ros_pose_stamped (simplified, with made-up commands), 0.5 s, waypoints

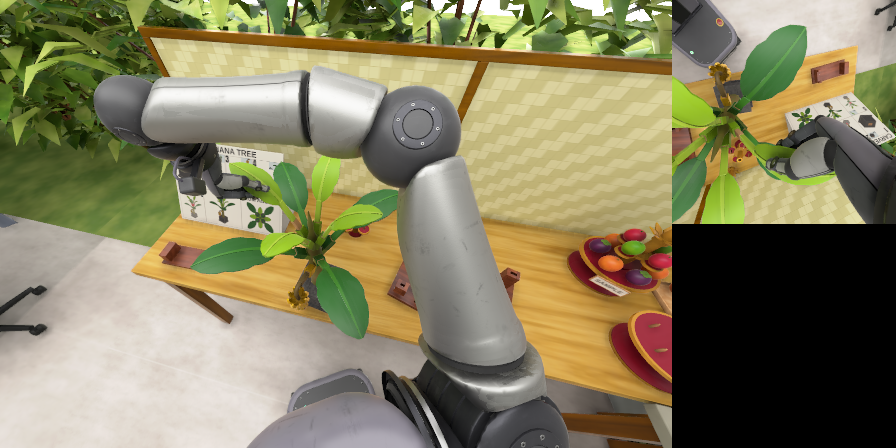R 464 26 447, 10 -82 -56, 31 56 -77, 4, tips 13 29 106, 17 46 106, 4 45 105, -11 41 103. Base. Camera 123 -22 744, 59 -18 -79, -29 -96 0
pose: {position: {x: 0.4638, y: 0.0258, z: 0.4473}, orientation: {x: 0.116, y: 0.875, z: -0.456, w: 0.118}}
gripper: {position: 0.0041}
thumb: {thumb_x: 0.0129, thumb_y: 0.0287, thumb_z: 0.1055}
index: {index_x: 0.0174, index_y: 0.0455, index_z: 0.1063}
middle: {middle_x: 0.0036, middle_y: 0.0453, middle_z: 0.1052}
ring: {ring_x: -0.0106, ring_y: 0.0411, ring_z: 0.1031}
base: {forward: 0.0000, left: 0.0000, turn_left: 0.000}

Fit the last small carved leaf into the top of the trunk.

pose: {position: {x: 0.4556, y: 0.0153, z: 0.4453}, orientation: {x: 0.121, y: 0.884, z: -0.435, w: 0.121}}
gripper: {position: 0.0000}
thumb: {thumb_x: 0.0139, thumb_y: 0.0499, thumb_z: 0.0965}
index: {index_x: 0.0165, index_y: 0.0334, index_z: 0.1013}
middle: {middle_x: 0.0036, middle_y: 0.0422, middle_z: 0.1031}
ring: {ring_x: -0.0106, ring_y: 0.0381, ring_z: 0.1011}
base: {forward: 0.0001, left: 0.0001, turn_left: 0.000}
